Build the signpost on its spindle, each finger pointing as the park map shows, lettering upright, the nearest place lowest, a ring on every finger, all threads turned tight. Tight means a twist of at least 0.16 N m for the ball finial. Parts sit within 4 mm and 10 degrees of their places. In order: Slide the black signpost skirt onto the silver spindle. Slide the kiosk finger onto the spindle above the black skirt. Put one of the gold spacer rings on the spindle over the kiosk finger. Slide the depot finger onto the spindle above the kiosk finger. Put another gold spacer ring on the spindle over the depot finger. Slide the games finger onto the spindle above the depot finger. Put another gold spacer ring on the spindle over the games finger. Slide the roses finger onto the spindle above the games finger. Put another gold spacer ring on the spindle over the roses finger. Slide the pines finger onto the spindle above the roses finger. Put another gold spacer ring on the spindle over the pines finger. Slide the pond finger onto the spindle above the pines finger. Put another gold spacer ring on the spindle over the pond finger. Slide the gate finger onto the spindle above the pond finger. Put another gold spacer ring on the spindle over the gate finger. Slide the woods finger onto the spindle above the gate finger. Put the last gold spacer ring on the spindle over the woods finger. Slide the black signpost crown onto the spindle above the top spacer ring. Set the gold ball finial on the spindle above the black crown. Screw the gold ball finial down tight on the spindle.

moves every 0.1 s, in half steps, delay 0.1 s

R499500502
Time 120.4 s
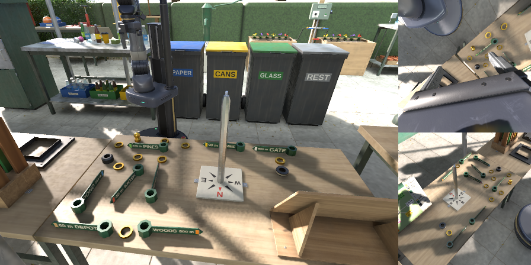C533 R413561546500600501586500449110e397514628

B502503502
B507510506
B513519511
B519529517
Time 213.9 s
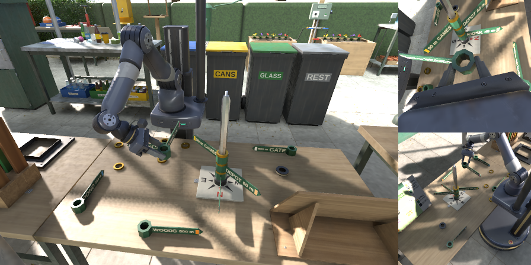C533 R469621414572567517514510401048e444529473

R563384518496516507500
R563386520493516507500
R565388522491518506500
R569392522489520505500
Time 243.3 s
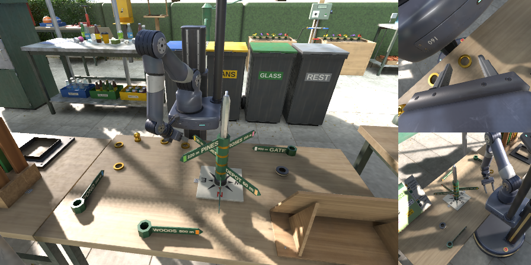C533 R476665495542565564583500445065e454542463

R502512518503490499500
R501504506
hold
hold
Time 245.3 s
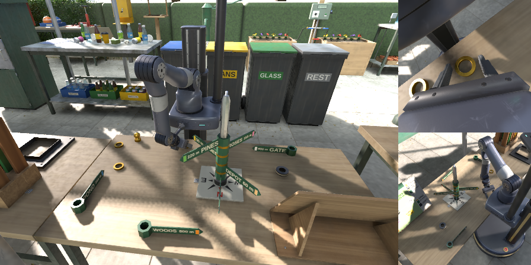C533 R480681502539564566586500449065e453559453

R500498500500500500472
hold
hold
hold
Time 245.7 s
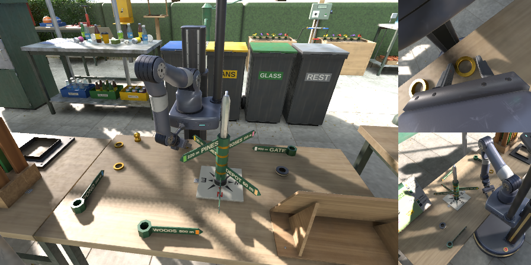C533 R480681502539564566586500449049e453559453

hold
hold
R499482502
R498462499
R498442492
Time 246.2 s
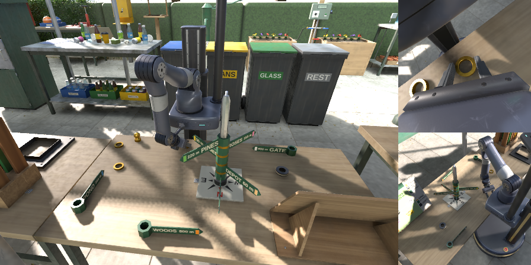C533 R480678502539564566586500449049e454555455

R497428479497502501500
R492420451494506506500
R489418426493510507500
R493412416493512507500
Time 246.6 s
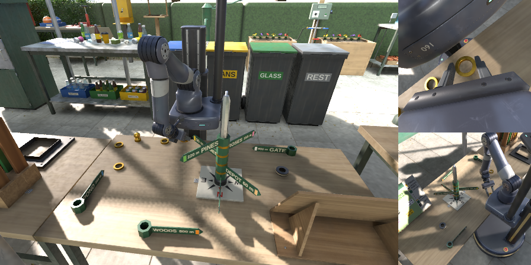C533 R479662494539568562584501446049e460536466

R497404418492514509500
R502396425492518512500
R509392432495522511500
R517390439496526509500
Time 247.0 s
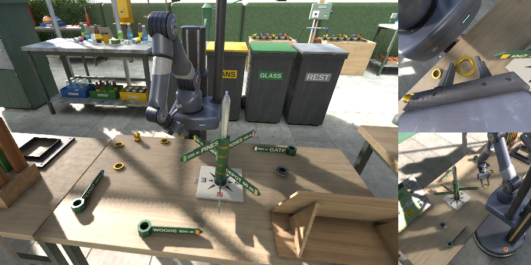C533 R479641476540574554577504437049e468520482

R523386441496530509500
R529388442494534508500
R535390444494538506500
R542388441494542501500
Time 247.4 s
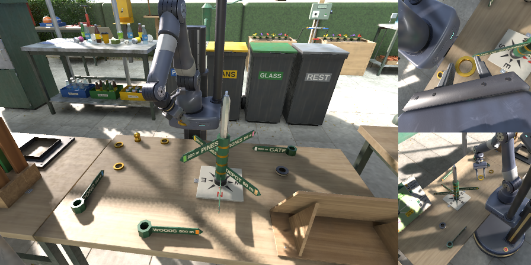C533 R484617464546579541560506420049e475510499

R545390439492542497500
R550392439490540493500
R555394438491538489500
R558396438491534484500
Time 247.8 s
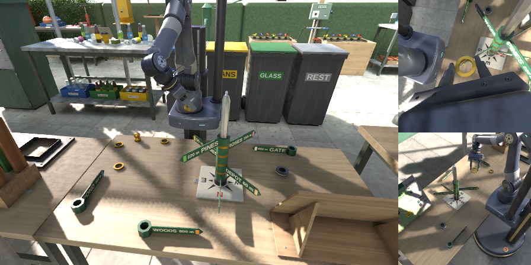C533 R495593450557580520533500406049e480506512

R563398438491530482500
R570402438493528478500
R578412441498526477500
R579440447506522480500
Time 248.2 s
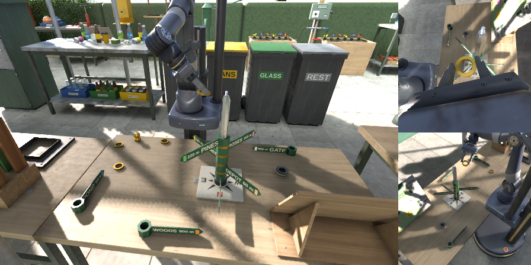C533 R509571437569572502511492401049e482505516

R577468453511518483500
R558494467512512489500
R534506482509506494500
R514508493
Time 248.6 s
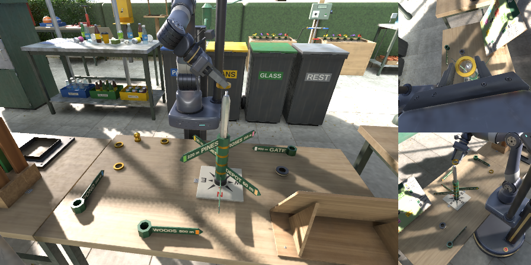C533 R524566428576565499499499400049e484506510

hold
hold
hold
hold
R496514502
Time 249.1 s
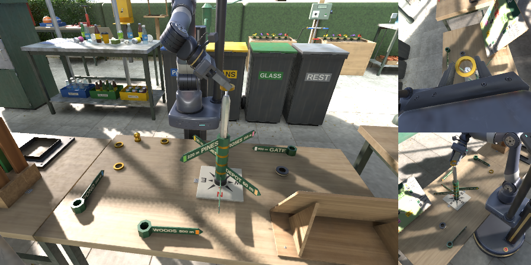C533 R525567428577564499499500400049e484506510

R495532504503500499500
R498548503
R499562502
R499580502
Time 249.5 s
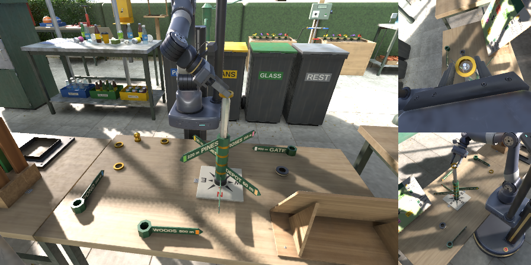C533 R525577428577564500499502400049e483507506

R497596501
R497610501
R499616502
R499610502
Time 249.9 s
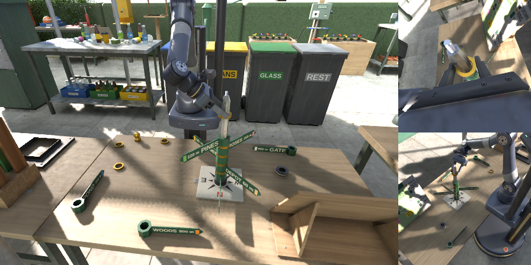C533 R525600428577564500499502400049e483511495

R499592502
R499564502
R499538502499500502515
R499516502
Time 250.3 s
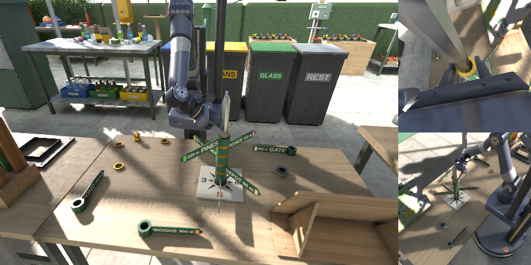C533 R525616428576564500499501400049e482516486

R499504502
hold
hold
R499498502
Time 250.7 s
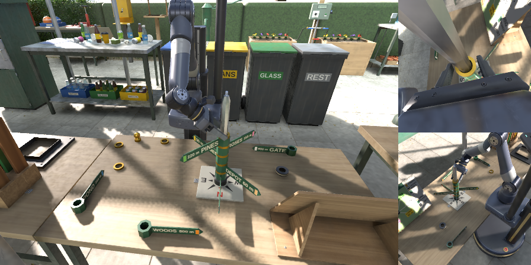C533 R525616428576565500499501400064e482516486

hold
hold
R489484502
R474468502
R448452502
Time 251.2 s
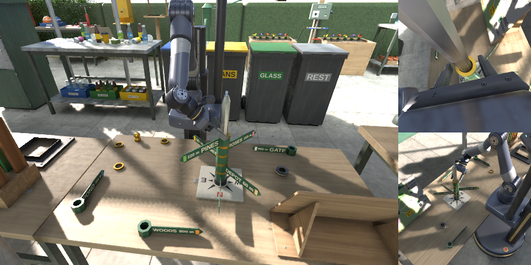C533 R523614428576565500499501400064e481514488

R426446499499504497500
R406464486501518498500
R392494474504530498500
R382514467506538499500
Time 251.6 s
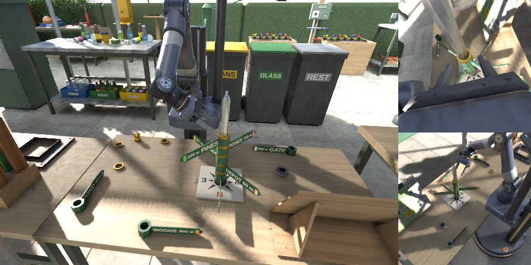C533 R506606426577564493490502401064e474513492

R378526467507542497500
R380534471508542498500
R380540475508542498500
R380542478507542500500
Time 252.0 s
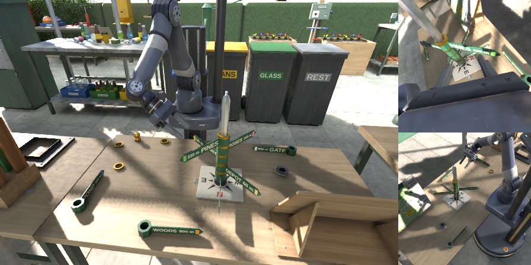C533 R479612419573563474460508409064e462517489

R379544480506540499500
R378544481506538499500
R378542481503538499500
R380542482502536501500
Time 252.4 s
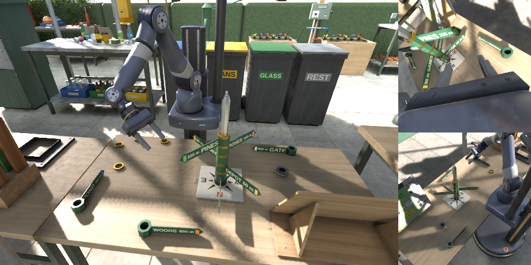C533 R453621415563564456435513425064e449523487

R380544482502534501500
R378544481501534503500
R378544481498532503500
R380546478498530503500
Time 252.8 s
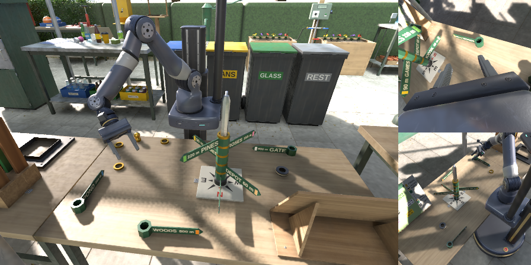C533 R426631411550565442418513444064e436532485

R381550476497528505500
R382554475496524507500
R388558473496522507500
R395568471494520508500
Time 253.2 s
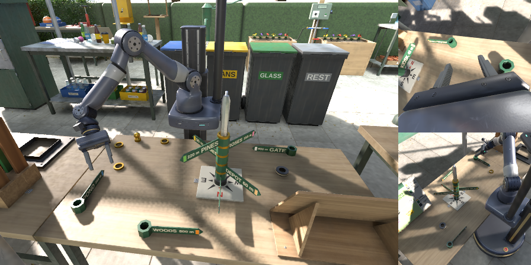C533 R400643405536564432409509460064e424547483

R404574467494518508500
R422574470497514508500
R441570473497510508500
R466552480498506506500
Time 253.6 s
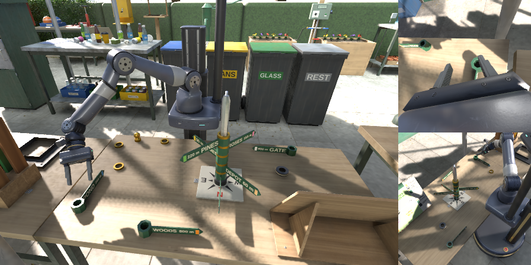C533 R380659399524564427404503471064e415566479

R482534488499504504500
R494514494
hold
hold
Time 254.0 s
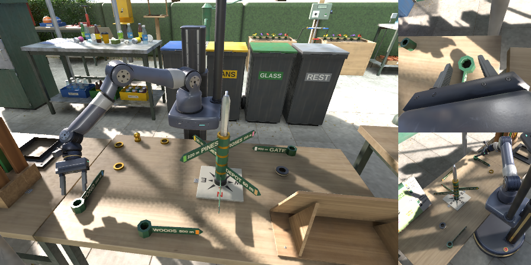C533 R376665397521564426404501474064e414571478

hold
hold
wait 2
R503496502
hold
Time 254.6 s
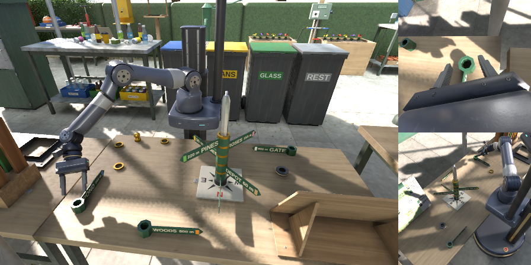C533 R377665397521564426404501474064e415570478

hold
hold
R506506484
R511518469
R514544471
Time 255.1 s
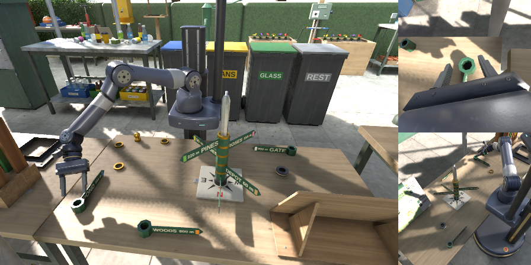C533 R378667393521564426404501473064e415573476

R508562484
R504556493
R501538498
R500516500
